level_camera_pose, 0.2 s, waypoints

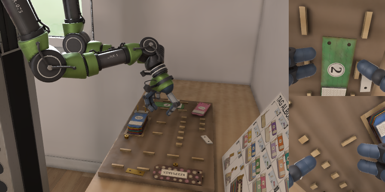R 65 451 967, 0 100 0, -77 0 64, 50, tips 0 -34 131, 12 33 132, -12 33 133. L 71 519 1296, 1 100 3, 23 -3 97, 50, tips 0 34 131, 12 -33 133, -12 -33 132. Base. Camera 583, 0 37 93, 100 -1 0
R516613492500600500423500564050t500500500i500500500m500500500 L518630574501600503523497597050t500500500i500500500m500500500 B500500500

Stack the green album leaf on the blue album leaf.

L518631574501600503523497597050
